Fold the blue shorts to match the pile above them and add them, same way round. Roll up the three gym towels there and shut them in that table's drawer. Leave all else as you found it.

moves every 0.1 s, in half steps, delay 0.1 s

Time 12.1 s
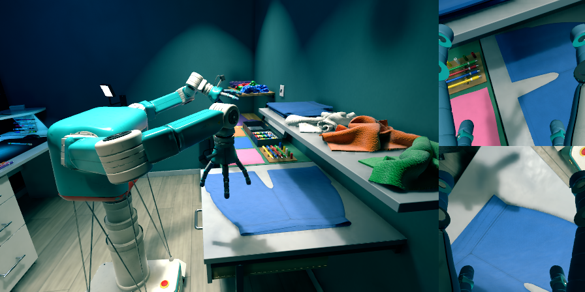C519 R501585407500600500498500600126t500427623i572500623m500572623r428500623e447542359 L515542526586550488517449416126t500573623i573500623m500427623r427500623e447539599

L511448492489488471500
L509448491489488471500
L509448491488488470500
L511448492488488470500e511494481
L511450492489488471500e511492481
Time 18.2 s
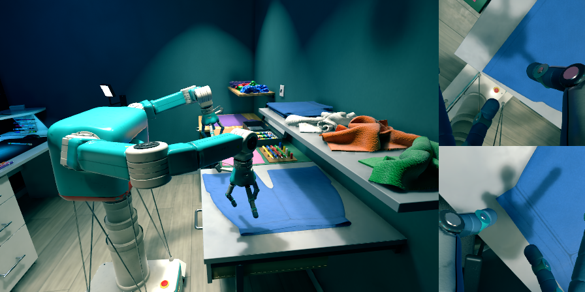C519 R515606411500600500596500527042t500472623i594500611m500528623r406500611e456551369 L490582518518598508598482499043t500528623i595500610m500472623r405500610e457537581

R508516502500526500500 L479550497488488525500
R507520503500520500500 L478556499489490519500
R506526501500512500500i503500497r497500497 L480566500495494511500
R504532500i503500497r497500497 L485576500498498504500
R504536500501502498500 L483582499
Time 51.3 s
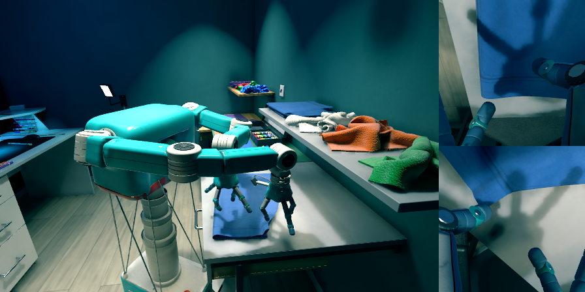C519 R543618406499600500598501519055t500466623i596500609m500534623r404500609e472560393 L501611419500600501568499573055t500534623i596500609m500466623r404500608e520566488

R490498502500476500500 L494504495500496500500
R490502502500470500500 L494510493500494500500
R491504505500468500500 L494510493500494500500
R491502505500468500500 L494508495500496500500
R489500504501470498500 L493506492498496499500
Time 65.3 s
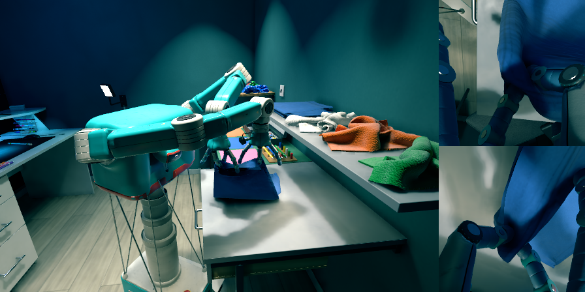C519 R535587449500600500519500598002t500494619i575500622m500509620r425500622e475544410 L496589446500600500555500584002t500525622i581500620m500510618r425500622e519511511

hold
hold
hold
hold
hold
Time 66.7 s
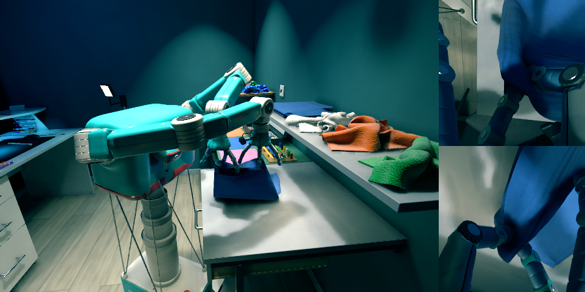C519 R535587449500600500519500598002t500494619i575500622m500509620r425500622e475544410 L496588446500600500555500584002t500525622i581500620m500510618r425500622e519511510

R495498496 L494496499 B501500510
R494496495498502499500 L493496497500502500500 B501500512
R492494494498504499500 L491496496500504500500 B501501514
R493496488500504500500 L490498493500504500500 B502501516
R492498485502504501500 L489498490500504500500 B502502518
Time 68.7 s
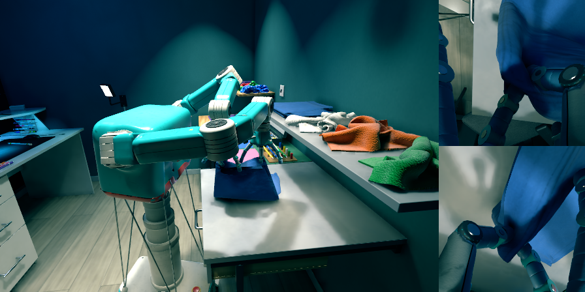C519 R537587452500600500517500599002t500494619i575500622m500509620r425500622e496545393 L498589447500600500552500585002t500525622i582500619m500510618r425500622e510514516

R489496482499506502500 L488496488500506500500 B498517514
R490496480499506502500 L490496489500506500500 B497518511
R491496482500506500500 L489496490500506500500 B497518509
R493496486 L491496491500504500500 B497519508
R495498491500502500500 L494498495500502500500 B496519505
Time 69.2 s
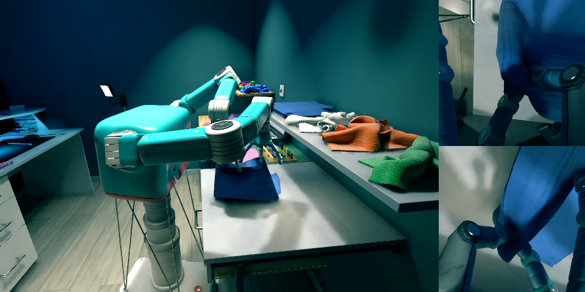C519 R536587451500600500517500598002t500494619i575500622m500509620r425500622e500545390 L497588447500600500553500585002t500525622i582500619m500510618r425500622e508514516

R495498491500502500500 L494498495500502500500
R494496493
R500496496500502500500 L498496499500502500500
hold
R498496499
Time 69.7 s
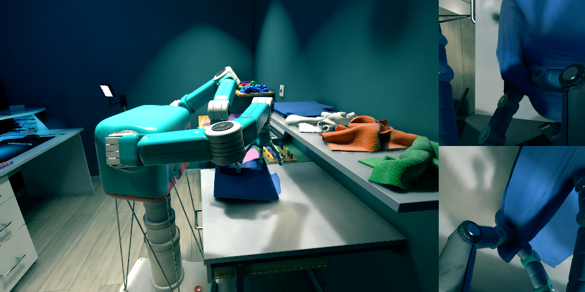C519 R536587449500600500519500598002t500494619i575500622m500509620r425500622e500546388 L497588446500600500554500584002t500525622i582500619m500510618r425500622e507515515

L496498498
hold
hold
hold
hold
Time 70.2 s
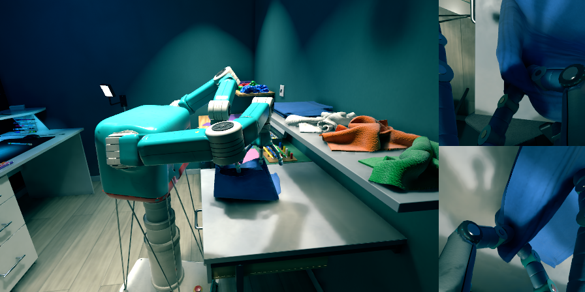C519 R536587450500600500518500598002t500494619i575500622m500509620r425500622e501545388 L497589446500600500554500584002t500525622i583500619m500510618r425500622e507515515

B500500500
B500500506
B497500521
R495494502 B496500537
B497502545
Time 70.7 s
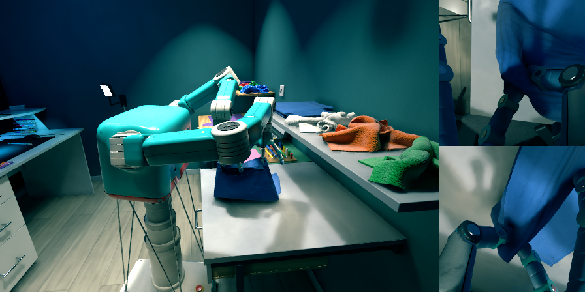C519 R538587453500600500514500599002t500494619i575500622m500509620r425500622e504546389 L499589448500600500551500586002t500525622i583500619m500510618r425500622e507515517

B498503542
L504500502 B498505528
hold
L495496497
hold
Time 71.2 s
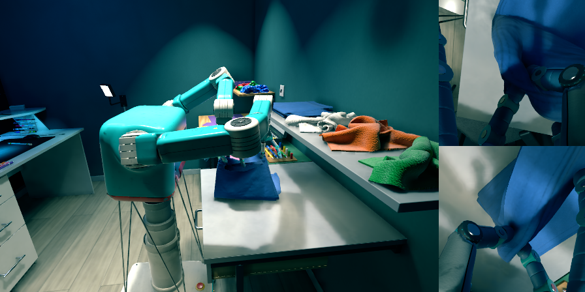C519 R539587464500600500505500600002t500494619i575500622m500509620r425500622e513545398 L501589455500600500542500591002t500525622i583500619m500510618r425500622e502515525

hold
B500500500
hold
hold
hold
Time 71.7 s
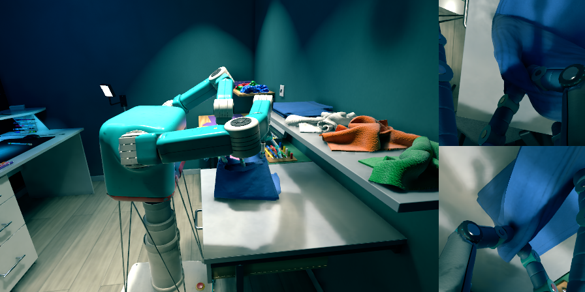C519 R539587464500600500505500600002t500494619i575500622m500509620r425500622e513545398 L501589455500600500542500591002t500525622i583500619m500510618r425500622e502515525

hold
hold
hold
R495500511500504500500 L494502517500504500500
R492506523502508501500 L489506532500508500500
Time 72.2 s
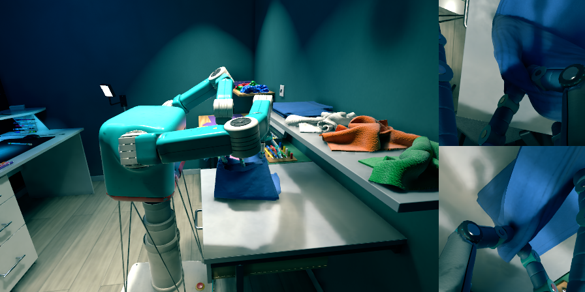C519 R539587464500600500505500600002t500494619i575500622m500509620r425500622e513545398 L501589455500600500542500591002t500525622i583500619m500510618r425500622e501515525

R491508529503508499500 L488508541500508500500
R489508528503508499500 L488508539500508500500
R490506526503508499500 L488508539500508500500
R492506527502508501500 L488506539500508500500
R492508527502508501500 L488506539500508500500
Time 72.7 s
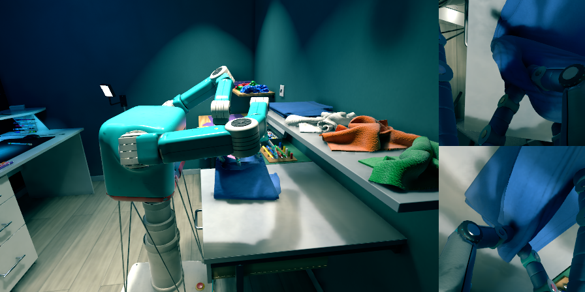C519 R537590472500600502513498599002t500494619i575500622m500509620r425500622e513547403 L498592466500600499549501587002t500525622i583500619m500510618r425500622e503514534

R490508526503508499500 L489508537502508501500
R492512527503508499500 L490512535502506501500
R494516526 L493516534500504500500
R496522527502502501500 L495522531
R498526528 L498524528
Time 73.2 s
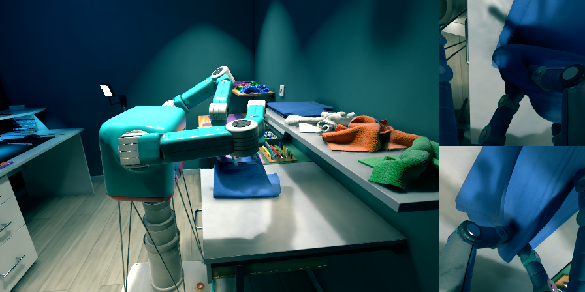C519 R536595479500600504519496598002t500494619i575500622m500509620r425500622e514549408 L497596476500600500554500584002t500525622i583500619m500510618r425500622e504514542

R498526528503500499500 L499526526
R498526528 L498526528m500526471
R501526527 L498526528
R499526526503500499500 L498526528
R499526526 L498526528
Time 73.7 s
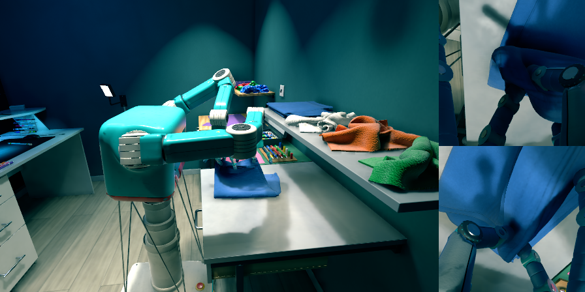C519 R536603487500600505519495598002t500494619i575500622m500509620r425500622e514554415 L497604483500600500554500584002t500525622i583500619m500510618r425500622e505517547

R498526528503500499500 L496526527
R498528528 L496528527
R500530524503500499500 L498528523
R501530522504500500500 L498528523
R499530522 L498528523
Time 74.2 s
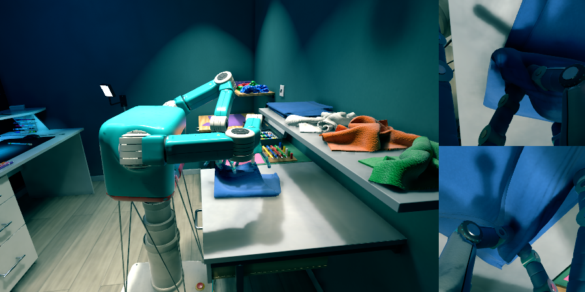C519 R536611494500600508519492598002t500494619i575500622m500509620r425500622e513559421 L497612490500600500554500584002t500526622i583500619m500510618r425500622e507521551

R498530523503500499500 L498530523
R498530523e493514519 L498530523
R499530522504500500500e495516520 L499528522
R499532522504500500500e494518517 L499530522
R500532520506502501500 L497530521
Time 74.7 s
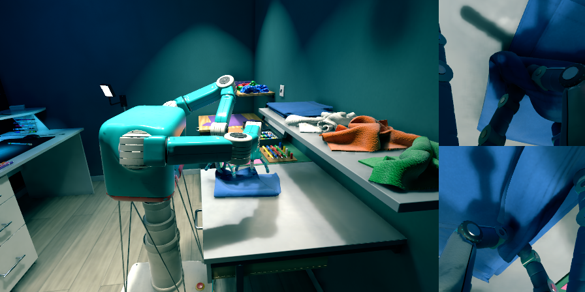C519 R536621500500599511519489598002t500494619i575500622m500509620r425500622e511564426 L497621497500600500554500584002t500526622i583500619m500510618r425500622e509525555

R499528517506500501500 L498528519
R498518508 L498516510
hold
hold
hold
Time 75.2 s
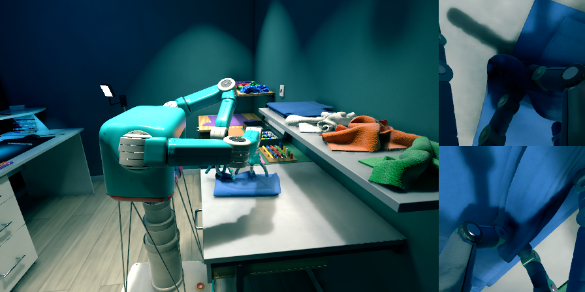C519 R536626503500599514519487597002t500494619i575500622m500509620r425500622e510568429 L497626500500600500554500584002t500526622i583500619m500510618r425500622e510529556

hold
hold
hold
R500496504503500499500 L498498504
R500496509t500514489i503500498m500475479r496500499 L498498508t500477488i504500497m500519480r497500499
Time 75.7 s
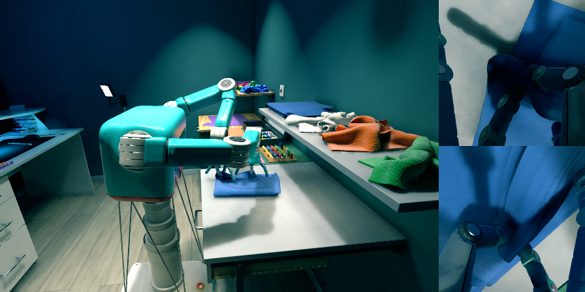C519 R536626503500599514519486597002t500494619i575500622m500509620r425500622e510568429 L497626500500600500554500584002t500526622i583500619m500510618r425500622e510529556

R499498511t500499499i512500494m500492494r488500494 L498498510t500487496i509500494m500496497r488500494
R498496510t500484504i512500493m500512502r482500489 L498498508t500498500m500472505r487500492
R498496510502500501500t500480504i514500491m500518503r488500493 L498498508t500502501i512500490m500470504r489500493
R499496511t500481504m500520504r490500492 L498498508t500505502m500465503r490500492
R499496511503500499500t500491501m500511502r494500495 L498496508r492500493
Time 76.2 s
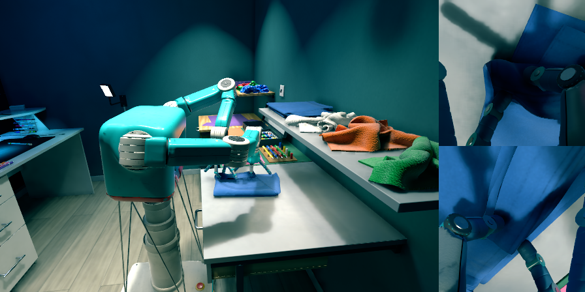C519 R536626506499599515519485597030t500477623i589500615m500520622r409500613e509568431 L497627502500600500554500584025t500525622i591500613m500486622r411500614e510529558

R498496510t500498500m500504501 L498496508t500501500i505500496m500490501r494500495
R498496508t500501500i503500497 L498498508m500500501r497500498
R498496510502502501500i503500497m500499500 L498498508i502500498
R499496511t500501500i503500497 L498498508i502500498r499500500
R498498508503500499500 L498498508
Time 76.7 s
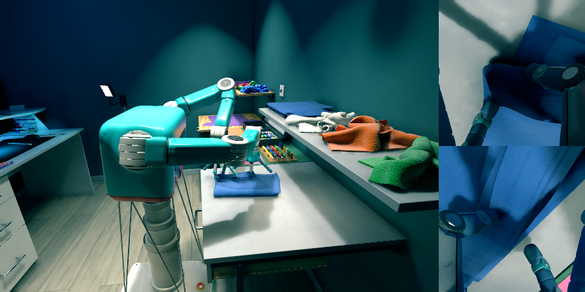C519 R536626509500599517520484597041t500473623i593500612m500527623r404500609e509568433 L497626504500600500554500584041t500527623i594500610m500473623r404500609e509529561

R497498505 Li503500497
L499496502
Lr499500499
Li502500498
Rt500501500
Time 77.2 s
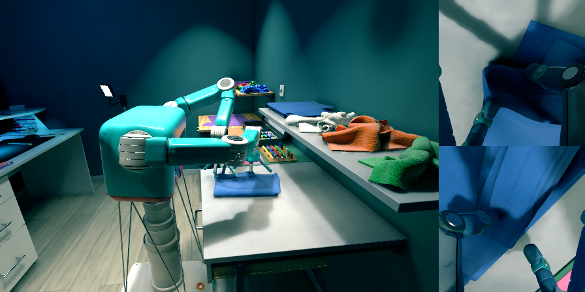C519 R536626510500598518520483596040t500473623i593500612m500527623r404500608e508568434 L497626505500600500554500584040t500527623i594500611m500473623r405500610e509529562

hold
Li502500498
R498496504 L498498504
R497496512504500502500 L501498512e497494507
R496496518506500501500 L502500519i502500498
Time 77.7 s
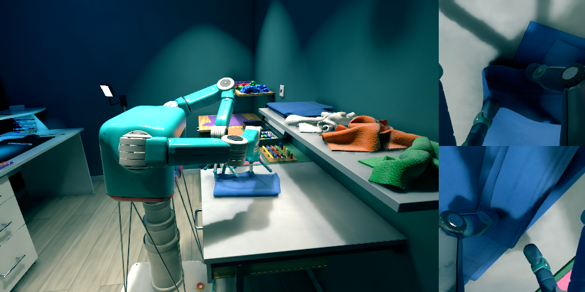C519 R536626510500598518520482596040t500474623i593500612m500527623r404500608e508568434 L497626506500600500554500584040t500527623i593500612m500473623r405500610e509529562

R498498519507500499500 L501500521
R499498517507500499500 L501500521i502500498
R496498518506500501500 L504498520i502500498
R496498518506500501500 L504498520i502500498
R496496518506498501500 L501498521
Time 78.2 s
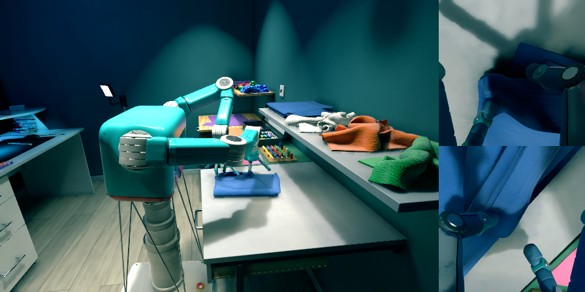C519 R536626515499597524520476595040t500474623i593500612m500527623r404500608e507569436 L499627511500600500554500584040t500527623i591500613m500473623r405500610e507528567

R498496519507500499500 L500498520
R498496519509500500500 L499498522i504500497
R498496519509500500500t500500499 L499498522
R499496517509500500500 L500498520
R497498516507500499500 L500496520i503500497
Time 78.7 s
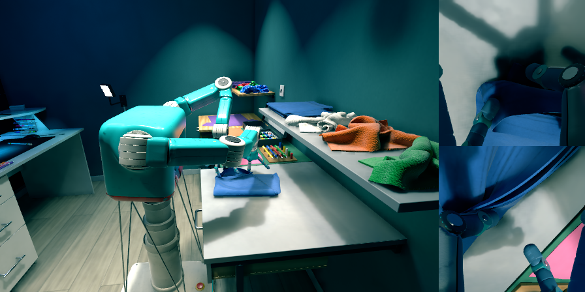C519 R535625521499595531519469593039t500474623i593500612m500527623r404500608e506571438 L499627517500600500554500584040t500527623i593500612m500473623r405500610e505528573

R498498519507500499500t500499500 L497496521i503500497
R498496519508500502500 L499498522i503500497e491494515
R496496518508500502500e497496505 L500498520
R498496514507500499500t500500501e501492503 L500496515
hold
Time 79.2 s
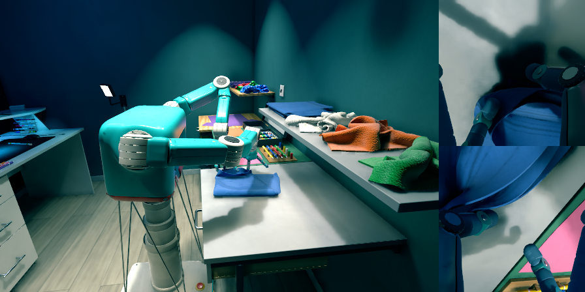C519 R535625526499592538519463591040t500473622i593500612m500527623r404500608e505571440 L499627522500600500554500584040t500527623i593500611m500473623r405500610e502527578

hold
hold
hold
hold
R498474504509500500500 L499474513
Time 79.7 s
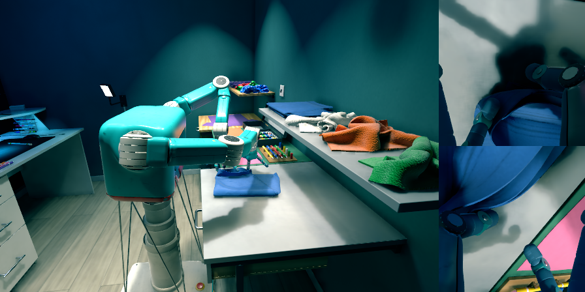C519 R535625526499592539519462591040t500474623i593500612m500527623r404500608e505571440 L499627523500600500554500584040t500527623i593500611m500473623r405500610e502527579

R497448505515502500500 L499450522
R497438496511502501500 L499440517
R499438488 L498444508
R501450474498498499500 L499456502
R500466462494500499500 L498468499e486478502
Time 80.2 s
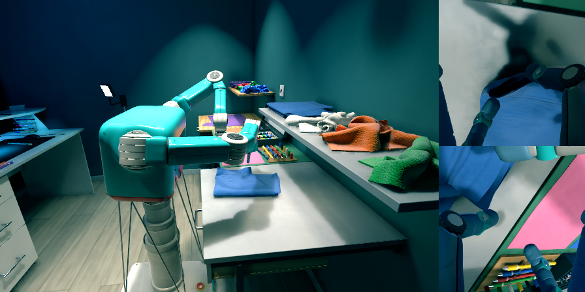C519 R535612525499589545520456587040t500474623i593500612m500527623r404500608e508567434 L499614527500600500554500584040t500527623i593500611m500473623r405500610e494520586

R500484449491500500500 L499480497
R499494440488500501500 L499488497
R500500438488500501500i502500499 L499492497
R502504430486496498500 L501492503r499500499
R502506421486492498500i504500497e511490443 L502492510r499500499
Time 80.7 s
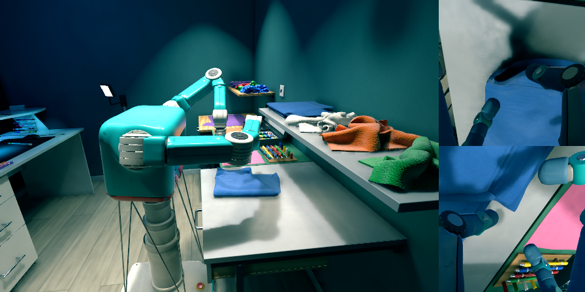C519 R536608513500592538524463590040t500474623i591500613m500527623r404500608e512563425 L499611524500600500558500581040t500527623i593500611m500473623r401500606e493516584

R501510412486488498500i504500497 L503492517
R495512412486482498500i507500494 L507490519r501500501
R499498502500500500500i508500493 L497498501500500500500r504500505
R498498514503496499500 L499498506500494500500r505500506
Ri507500493 Lr508500508
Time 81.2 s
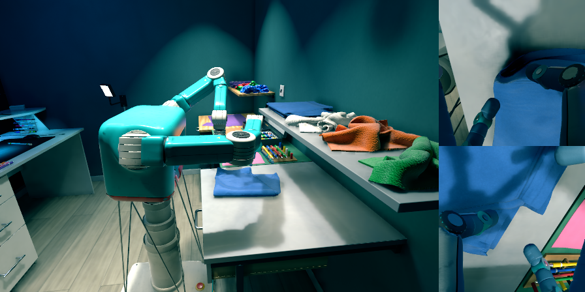C519 R536608506502595532537469588040t500474623i594500610m500527623r404500608e513561419 L497610521499600506569497572040t500527623i593500611m500473623r399500604e496515578

Ri502500498 Lr504500504
Ri501500500
Ri500500501 L498500504
R497498501501490498500i501500500 L492498494498494499500r503500502
R500498500498486499500i503500498 L482496481496494498500
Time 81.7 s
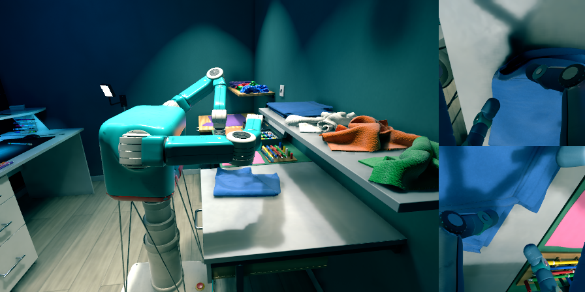C519 R536607505502594533532468589040t500474623i595500610m500527623r404500608e513561418 L497610521499600502565499576040t500527623i593500611m500473623r402500607e495516580

R501498503496486498500 L477496474496492500500r503500502
R502498505496488498500 L477496469496494500500r499500499
R503498499496490500500 L482496467498494499500r498500498
R503498493496494500500i501500499 L488496464498492499500r498500498e513490458
R501500487496496500500 L493498464498490499500
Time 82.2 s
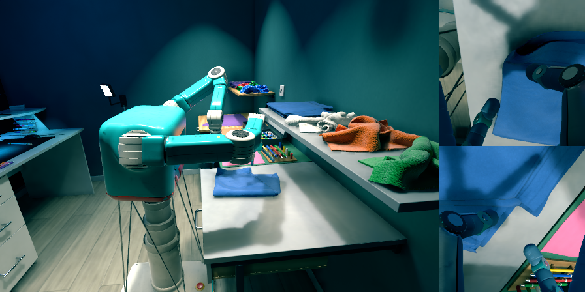C519 R537607504499595530523471593040t500474623i596500609m500527623r404500608e512561421 L493610513500600500560500580040t500527623i593500611m500473623r409500613e498515574

R503502484494496499500 L494498462500490500500
R503502484494496499500 L495498463500492500500
R503500484495498497500i501500499 L495496464500492500500
R501498487495498497500 L496496476500494500500
R498498495 L498498490
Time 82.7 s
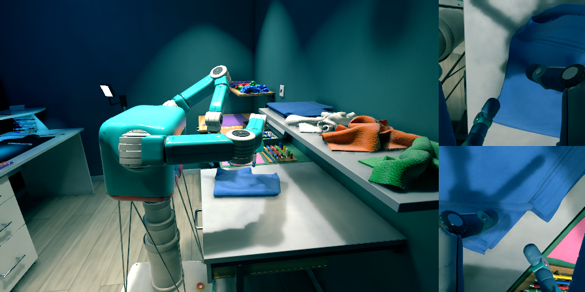C519 R539608500499597525520476595040t500474623i596500609m500527623r404500608e513560420 L491609503500600499553501585040t500527623i593500611m500473623r410500614e501513563

R497498501500500500500 L498498499
hold
hold
Le507518512
Le519546526
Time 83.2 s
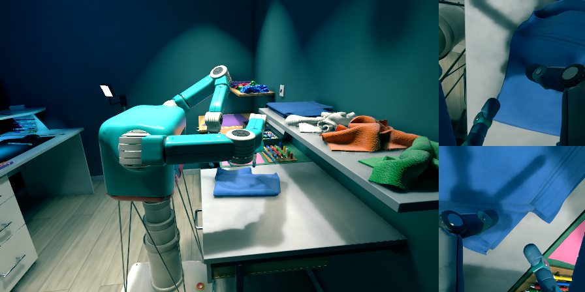C519 R538608500499597525519476595040t500474623i595500609m500527623r404500608e513560420 L491609503500600499553501585040t500527623i593500611m500473623r410500614e502513561

Le523564535
Le521568534
Le520574529
L498498499e518574524
Le515576520
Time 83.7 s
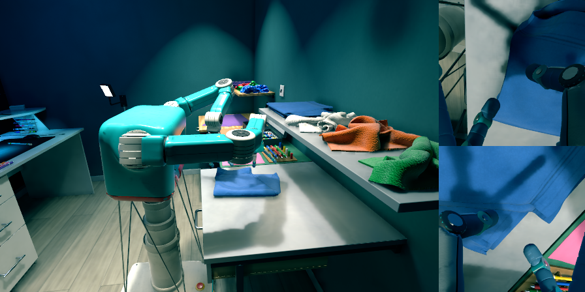C519 R539608500499597525519476595040t500474623i595500609m500527623r404500608e513560419 L491609503500600499553501585040t500527623i593500611m500473623r410500614e507530569

Le512578517
Le508576511
Le506580507
Le503584504
R500500491t500494500m500505500 L499502493t500506500m500494500e502576490
